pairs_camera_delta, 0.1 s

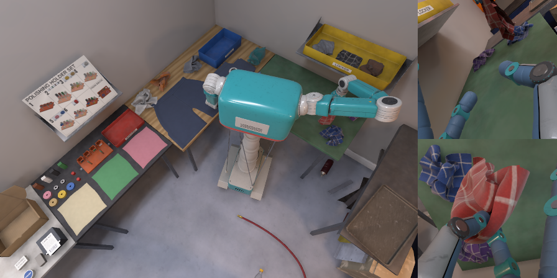R 788 -220 1468, 8 45 89, 18 -88 44, 0, tips 0 -6 125, 83 0 119, 0 7 128, -85 0 118. L 374 -413 1689, 87 40 -29, -49 78 -38, 36, tips 0 24 123, 94 0 110, 0 -25 123, -93 0 111. Base. Camera 2350, -8 -45 -89

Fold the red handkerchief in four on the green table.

R: position x=-14 y=-17 z=-8 rotation rx=-0.3 ry=-1.8 rz=-3.6 thumb thumb_x=+0 thumb_y=+19 thumb_z=-12 index index_x=+2 index_y=+0 index_z=-2 middle middle_x=+0 middle_y=-30 middle_z=-18 ring ring_x=-1 ring_y=+0 ring_z=+0 | L: position x=+3 y=+0 z=+0 rotation rx=-1.1 ry=+0.0 rz=+0.1 grip=+1 thumb thumb_x=+0 thumb_y=+0 thumb_z=+0 index index_x=+3 index_y=+0 index_z=-3 middle middle_x=+0 middle_y=+0 middle_z=+0 ring ring_x=-3 ring_y=+0 ring_z=-3 | base forward=+0 left=+0 turn_left=+0.0
